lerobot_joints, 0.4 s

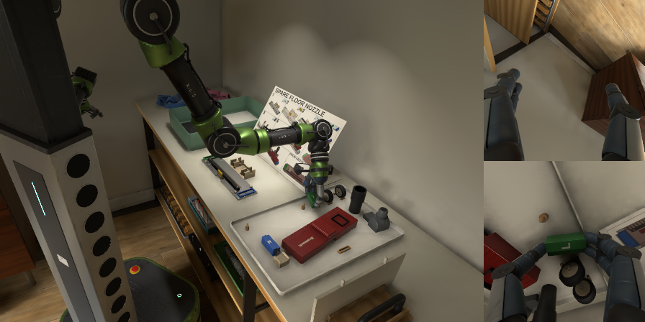R joints 39 20 70 -38 -99 -78, 420 -577 813, 1 1 -100, 81 59 2, 54, tips 0 -33 144, 12 37 146, -12 38 146. L joints 34 -23 128 -28 -110 -35, 282 427 893, 33 35 -88, -94 6 -33, 126, tips 0 75 145, 12 -74 147, -12 -74 147. Torso joints 678. Base. Camera -496 -797 1529, 74 41 -53, 50 -86 2
{"right_j1.pos": 38.8, "right_j2.pos": 19.5, "right_j3.pos": 70.2, "right_j4.pos": -38.0, "right_j5.pos": -99.1, "right_j6.pos": -78.1, "right_grip.pos": 43, "right_thumb_x.pos": 0.0, "right_thumb_y.pos": -33.5, "right_thumb_z.pos": 144.3, "right_index_x.pos": 11.5, "right_index_y.pos": 37.3, "right_index_z.pos": 146.4, "right_middle_x.pos": -11.5, "right_middle_y.pos": 37.6, "right_middle_z.pos": 146.0, "left_j1.pos": 33.7, "left_j2.pos": -23.0, "left_j3.pos": 128.0, "left_j4.pos": -28.2, "left_j5.pos": -110.3, "left_j6.pos": -35.2, "left_grip.pos": 100, "left_thumb_x.pos": 0.0, "left_thumb_y.pos": 75.2, "left_thumb_z.pos": 145.4, "left_index_x.pos": 11.5, "left_index_y.pos": -74.1, "left_index_z.pos": 146.5, "left_middle_x.pos": -11.5, "left_middle_y.pos": -74.1, "left_middle_z.pos": 146.5, "t1.pos": 677.8, "forward.pos": 0.0, "left.pos": 0.0, "turn_left.pos": 0.0}

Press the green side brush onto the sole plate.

{"right_j1.pos": 36.7, "right_j2.pos": 14.1, "right_j3.pos": 84.6, "right_j4.pos": -39.6, "right_j5.pos": -103.4, "right_j6.pos": -87.1, "right_grip.pos": 31, "right_thumb_x.pos": 0.0, "right_thumb_y.pos": -11.3, "right_thumb_z.pos": 138.2, "right_index_x.pos": 11.5, "right_index_y.pos": 14.4, "right_index_z.pos": 141.4, "right_middle_x.pos": -11.5, "right_middle_y.pos": 16.7, "right_middle_z.pos": 142.0, "left_j1.pos": 33.7, "left_j2.pos": -22.9, "left_j3.pos": 127.9, "left_j4.pos": -28.2, "left_j5.pos": -110.3, "left_j6.pos": -35.3, "left_grip.pos": 100, "left_thumb_x.pos": 0.0, "left_thumb_y.pos": 75.2, "left_thumb_z.pos": 145.4, "left_index_x.pos": 11.5, "left_index_y.pos": -74.1, "left_index_z.pos": 146.5, "left_middle_x.pos": -11.5, "left_middle_y.pos": -74.1, "left_middle_z.pos": 146.5, "t1.pos": 677.9, "forward.pos": 0.1, "left.pos": 0.0, "turn_left.pos": 0.0}
